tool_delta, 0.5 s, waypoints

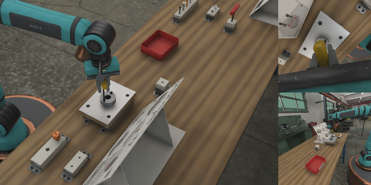R -109 889 847, 0 100 0, -96 0 -26, 17. Camera 1041, 1 73 68, 100 -2 0

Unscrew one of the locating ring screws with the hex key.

R498498501500500411483
